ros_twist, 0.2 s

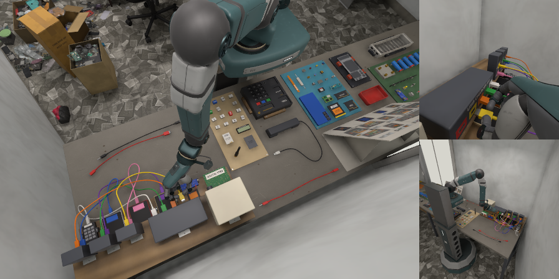R 400 -387 918, 58 -3 -81, 3 -100 6, 4, tips 17 33 107, 20 58 108, 7 45 62. Base. Camera 520 -355 1690, -33 18 -93, 40 92 3

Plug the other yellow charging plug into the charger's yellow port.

twist: {linear: {x: 0.008, y: -0.005, z: -0.007}, angular: {x: 0.15, y: 0.08, z: 0.00}}
gripper: {position: 0.000}
thumb: {thumb_x: 0.000, thumb_y: 0.000, thumb_z: 0.000}
index: {index_x: 0.000, index_y: 0.000, index_z: 0.000}
middle: {middle_x: 0.000, middle_y: 0.000, middle_z: 0.000}
cmd_vel: {linear: {x: 0.000, y: 0.000}, angular: {z: 0.00}}
